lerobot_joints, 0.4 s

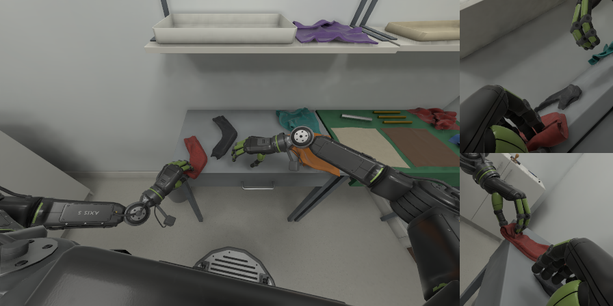R joints 64 34 -76 92 112 -45 -53, 456 23 831, 0 37 -93, 0 93 37, 62, tips 15 8 124, 21 85 126, 4 85 125, -13 86 121, -28 88 109. L joints 40 76 -99 124 -73 -53 130, 400 234 781, 70 -23 -68, -64 22 -73, 13, tips 16 -35 123, 21 -62 125, 4 -63 125, -13 -59 122, -28 -61 109. Torso joints 341. Base. Head 10 50. Camera 97 15 1305, 63 11 -77, 17 -98 0
{"right_j1.pos": 64.2, "right_j2.pos": 33.6, "right_j3.pos": -76.2, "right_j4.pos": 91.9, "right_j5.pos": 111.9, "right_j6.pos": -44.6, "right_j7.pos": -53.5, "right_grip.pos": 64, "right_thumb_x.pos": 15.2, "right_thumb_y.pos": 8.2, "right_thumb_z.pos": 124.5, "right_index_x.pos": 21.1, "right_index_y.pos": 84.9, "right_index_z.pos": 125.6, "right_middle_x.pos": 3.6, "right_middle_y.pos": 84.9, "right_middle_z.pos": 125.2, "right_ring_x.pos": -12.7, "right_ring_y.pos": 85.5, "right_ring_z.pos": 121.3, "right_little_x.pos": -28.0, "right_little_y.pos": 87.9, "right_little_z.pos": 109.4, "left_j1.pos": 39.5, "left_j2.pos": 75.7, "left_j3.pos": -98.7, "left_j4.pos": 124.3, "left_j5.pos": -72.8, "left_j6.pos": -53.4, "left_j7.pos": 130.2, "left_grip.pos": 13, "left_thumb_x.pos": 15.6, "left_thumb_y.pos": -34.9, "left_thumb_z.pos": 123.5, "left_index_x.pos": 21.1, "left_index_y.pos": -62.4, "left_index_z.pos": 124.9, "left_middle_x.pos": 4.0, "left_middle_y.pos": -63.1, "left_middle_z.pos": 125.1, "left_ring_x.pos": -12.8, "left_ring_y.pos": -59.4, "left_ring_z.pos": 121.6, "left_little_x.pos": -27.6, "left_little_y.pos": -61.4, "left_little_z.pos": 109.3, "t1.pos": 340.7, "forward.pos": 0.0, "left.pos": 0.0, "turn_left.pos": 0.0, "pan.pos": 10.0, "tilt.pos": 49.9}

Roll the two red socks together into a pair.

{"right_j1.pos": 64.2, "right_j2.pos": 33.6, "right_j3.pos": -76.2, "right_j4.pos": 91.9, "right_j5.pos": 111.9, "right_j6.pos": -44.6, "right_j7.pos": -53.5, "right_grip.pos": 64, "right_thumb_x.pos": 15.2, "right_thumb_y.pos": 8.0, "right_thumb_z.pos": 124.5, "right_index_x.pos": 21.0, "right_index_y.pos": 84.4, "right_index_z.pos": 125.6, "right_middle_x.pos": 3.6, "right_middle_y.pos": 84.4, "right_middle_z.pos": 125.2, "right_ring_x.pos": -12.6, "right_ring_y.pos": 85.0, "right_ring_z.pos": 121.3, "right_little_x.pos": -27.9, "right_little_y.pos": 87.9, "right_little_z.pos": 109.4, "left_j1.pos": 40.8, "left_j2.pos": 76.5, "left_j3.pos": -98.1, "left_j4.pos": 125.9, "left_j5.pos": -68.5, "left_j6.pos": -50.9, "left_j7.pos": 127.6, "left_grip.pos": 0, "left_thumb_x.pos": 16.4, "left_thumb_y.pos": -43.9, "left_thumb_z.pos": 120.8, "left_index_x.pos": 20.5, "left_index_y.pos": -55.6, "left_index_z.pos": 123.5, "left_middle_x.pos": 3.9, "left_middle_y.pos": -57.9, "left_middle_z.pos": 123.9, "left_ring_x.pos": -12.8, "left_ring_y.pos": -55.8, "left_ring_z.pos": 121.6, "left_little_x.pos": -27.6, "left_little_y.pos": -57.8, "left_little_z.pos": 109.3, "t1.pos": 340.7, "forward.pos": 0.1, "left.pos": 0.0, "turn_left.pos": 0.0, "pan.pos": 10.0, "tilt.pos": 49.9}
